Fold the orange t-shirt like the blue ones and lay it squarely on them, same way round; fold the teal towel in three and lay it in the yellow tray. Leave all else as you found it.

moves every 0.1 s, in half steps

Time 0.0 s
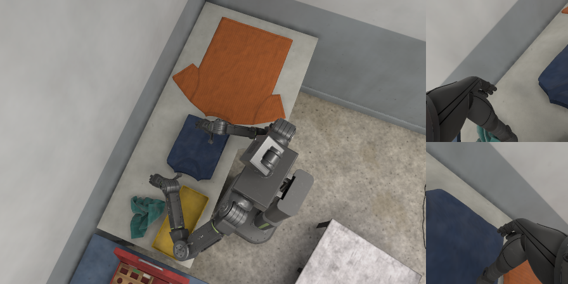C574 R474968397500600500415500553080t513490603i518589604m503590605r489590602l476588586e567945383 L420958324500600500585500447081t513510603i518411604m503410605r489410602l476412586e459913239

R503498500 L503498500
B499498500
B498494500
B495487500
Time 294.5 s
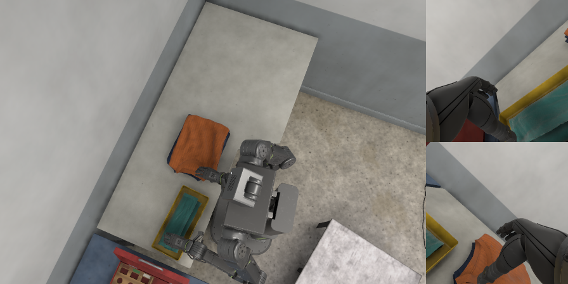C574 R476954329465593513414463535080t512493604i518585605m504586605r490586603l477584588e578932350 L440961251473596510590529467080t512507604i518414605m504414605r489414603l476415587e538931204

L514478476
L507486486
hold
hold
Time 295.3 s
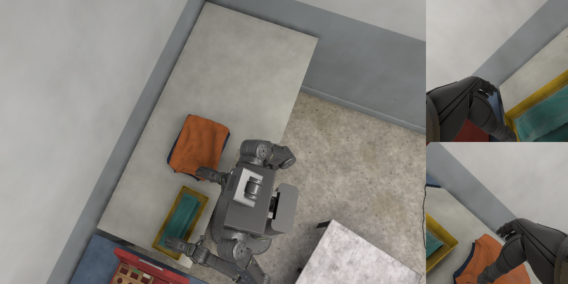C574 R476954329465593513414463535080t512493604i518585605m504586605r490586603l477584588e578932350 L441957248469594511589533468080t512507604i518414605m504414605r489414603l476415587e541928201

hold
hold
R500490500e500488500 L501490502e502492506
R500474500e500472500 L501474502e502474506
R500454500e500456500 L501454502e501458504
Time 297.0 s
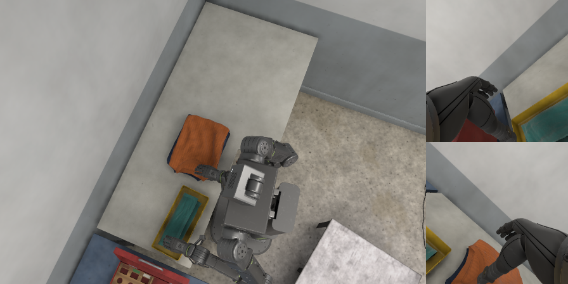C574 R476942329465593513414463535080t512493604i518585605m504586605r490586603l477584588e578920350 L441945248469594511589533468080t512507604i518414605m504414605r489414603l476415587e541916202

hold
hold
hold
hold
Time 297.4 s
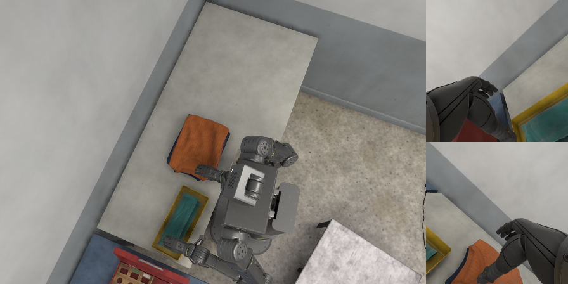C574 R476942329465593513414463535080t512493604i518585605m504586605r490586603l477584588e578920350 L441945248469594511589533468080t512507604i518414605m504414605r489414603l476415587e541916202

done
